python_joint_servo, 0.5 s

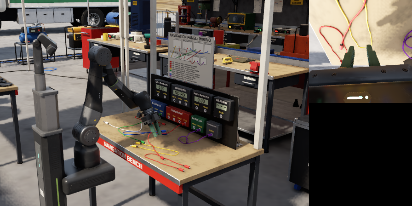R joints 1 21 116 -44 44 108, 436 -157 98, 13 -48 -87, 97 24 1, 28. Torso joints 339. Base. Camera -794 -1802 878, 57 77 -28, 81 -59 0
arm.servo_j([0.009, 0.363, 2.030, -0.769, 0.760, 1.890])
arm.gripper.move(0.028)
torso.move(0.339)
base.move(0.000, 0.000, 0.000)

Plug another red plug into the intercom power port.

arm.servo_j([0.251, 0.426, 2.041, -0.812, 0.751, 2.011])
